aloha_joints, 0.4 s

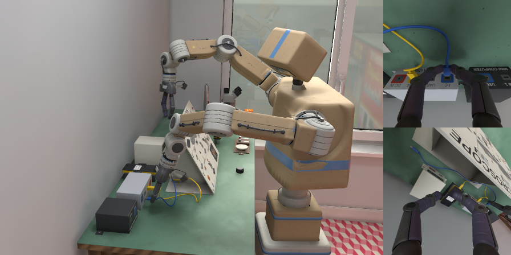R joints 134 13 -141 61 -68 56 16, 509 -275 242, 4 11 -99, -45 89 9, 23, tips 0 -20 146, 0 19 147. L joints 105 3 -120 73 -55 2 65, 541 99 43, 34 -7 -94, 14 99 -2, 8, tips 0 13 145, 0 -12 146. Torso joints 401. Base. Camera 413 1457 785, 0 -95 -33, -100 0 1
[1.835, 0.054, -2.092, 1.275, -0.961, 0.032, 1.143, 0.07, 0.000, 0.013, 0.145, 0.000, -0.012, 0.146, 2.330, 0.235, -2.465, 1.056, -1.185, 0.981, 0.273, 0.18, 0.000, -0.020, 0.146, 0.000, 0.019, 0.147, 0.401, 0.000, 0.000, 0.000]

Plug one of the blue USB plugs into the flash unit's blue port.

[1.825, 0.030, -2.102, 1.203, -0.952, 0.066, 1.100, 0.00, 0.000, -0.020, 0.124, 0.000, 0.036, 0.107, 2.330, 0.235, -2.465, 1.056, -1.185, 0.982, 0.273, 0.18, 0.000, -0.020, 0.145, 0.000, 0.019, 0.147, 0.401, 0.000, 0.000, 0.000]
